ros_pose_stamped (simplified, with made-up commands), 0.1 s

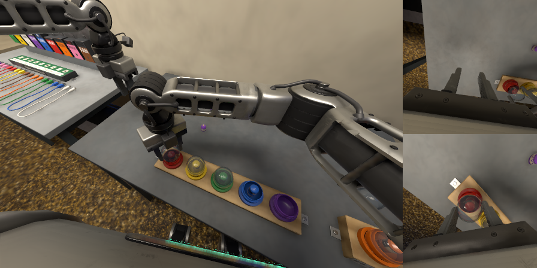R 318 148 73, 0 0 -100, 71 -70 0, 55. L 470 330 157, 0 0 -100, -30 -95 0, 40. Base. Head 10 51. Camera 115 14 430, 62 11 -77, 18 -98 0
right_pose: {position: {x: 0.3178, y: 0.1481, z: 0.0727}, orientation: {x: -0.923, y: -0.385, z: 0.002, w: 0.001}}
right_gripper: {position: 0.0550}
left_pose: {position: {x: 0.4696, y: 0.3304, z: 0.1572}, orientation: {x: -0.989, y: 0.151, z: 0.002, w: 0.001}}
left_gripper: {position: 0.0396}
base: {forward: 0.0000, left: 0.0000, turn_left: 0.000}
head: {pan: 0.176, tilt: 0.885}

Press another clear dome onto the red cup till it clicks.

right_pose: {position: {x: 0.3185, y: 0.1486, z: 0.0602}, orientation: {x: -0.923, y: -0.385, z: 0.000, w: 0.002}}
right_gripper: {position: 0.0490}
left_pose: {position: {x: 0.4696, y: 0.3302, z: 0.1573}, orientation: {x: -0.989, y: 0.151, z: 0.002, w: 0.001}}
base: {forward: 0.0000, left: -0.0001, turn_left: 0.000}
head: {pan: 0.173, tilt: 0.883}
